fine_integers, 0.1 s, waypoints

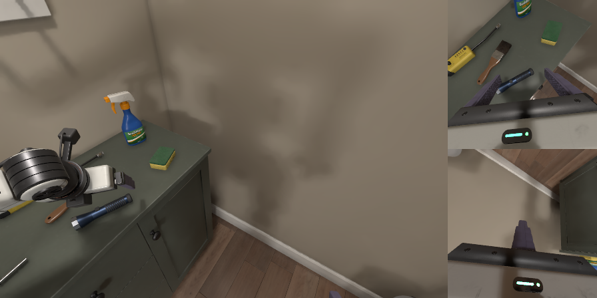R 328 -251 759, 79 0 -61, 0 100 0, 0. L 469 358 930, 52 22 -82, 37 -93 -1, 121. Base. Head 6 40. Camera 155 8 1367, 76 8 -64, 10 -100 0
32802,-25093,75851,-7,22307,-37,0,46950,35796,93049,-28402,-5368,-8797,12117,0,0,0,987,7003

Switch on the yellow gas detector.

32725,-25083,75824,43,22346,-20,0,47302,38891,93194,-27853,-6260,-8767,12117,-47,-2,4,1073,6975
